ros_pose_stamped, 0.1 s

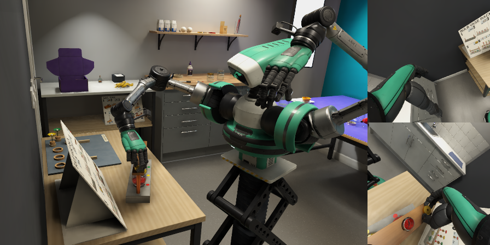R 512 -133 144, 0 -1 -100, 2 100 -1, 20, tips 15 29 124, 24 64 126, 6 64 126, -10 43 56, -22 42 51. L 370 304 485, 0 0 -100, -100 0 0, 96, tips 15 12 123, 21 -106 124, 4 -106 125, -13 -107 122, -28 -104 102. Base. Camera 1003 724 656, -60 -74 -32, -79 61 5
right_pose: {position: {x: 0.5123, y: -0.1329, z: 0.1439}, orientation: {x: -0.011, y: -1.000, z: 0.003, w: 0.002}}
right_gripper: {position: 0.0197}
right_thumb: {thumb_x: 0.0155, thumb_y: 0.0293, thumb_z: 0.1240}
right_index: {index_x: 0.0239, index_y: 0.0640, index_z: 0.1257}
right_middle: {middle_x: 0.0064, middle_y: 0.0640, middle_z: 0.1257}
right_ring: {ring_x: -0.0103, ring_y: 0.0429, ring_z: 0.0560}
right_little: {little_x: -0.0223, little_y: 0.0422, little_z: 0.0508}
left_pose: {position: {x: 0.3705, y: 0.3040, z: 0.4852}, orientation: {x: 0.707, y: -0.707, z: 0.001, w: 0.001}}
left_gripper: {position: 0.0960}
left_thumb: {thumb_x: 0.0150, thumb_y: 0.0120, thumb_z: 0.1231}
left_index: {index_x: 0.0211, index_y: -0.1057, index_z: 0.1242}
left_middle: {middle_x: 0.0040, middle_y: -0.1062, middle_z: 0.1253}
left_ring: {ring_x: -0.0126, ring_y: -0.1069, ring_z: 0.1215}
left_little: {little_x: -0.0282, little_y: -0.1044, little_z: 0.1022}
base: {forward: 0.0000, left: 0.0000, turn_left: 0.000}

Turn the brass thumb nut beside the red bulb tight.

right_pose: {position: {x: 0.5122, y: -0.1338, z: 0.1436}, orientation: {x: 0.120, y: -0.993, z: 0.005, w: -0.002}}
right_gripper: {position: 0.0225}
right_thumb: {thumb_x: 0.0154, thumb_y: 0.0273, thumb_z: 0.1240}
right_index: {index_x: 0.0239, index_y: 0.0660, index_z: 0.1257}
right_middle: {middle_x: 0.0064, middle_y: 0.0660, middle_z: 0.1257}
right_ring: {ring_x: -0.0106, ring_y: 0.0423, ring_z: 0.0559}
right_little: {little_x: -0.0219, little_y: 0.0423, little_z: 0.0508}
left_pose: {position: {x: 0.3699, y: 0.3039, z: 0.4854}, orientation: {x: 0.707, y: -0.707, z: 0.001, w: 0.000}}
